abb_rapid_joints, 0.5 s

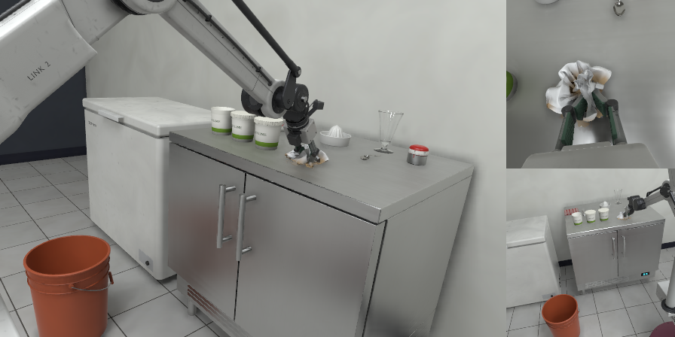R joints -6 52 119 1 53 -2, 984 102 886, 60 8 -80, 13 -99 0, 4. Torso joints 230. Base. Camera 77 -548 1179, 68 67 -29, 72 -69 8
MoveAbsJ [-5.8,51.6,119.0,1.5,53.0,-2.3], vmax, fine, tool0;
g_MoveTo 4.5;
Set_torso [230.3];
Set_base [0.0,0.0,0.0];

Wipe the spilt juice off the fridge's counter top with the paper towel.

MoveAbsJ [-7.2,57.9,113.8,0.3,52.9,-0.5], vmax, fine, tool0;
g_MoveTo 6.1;
Set_base [0.0,0.1,0.0];
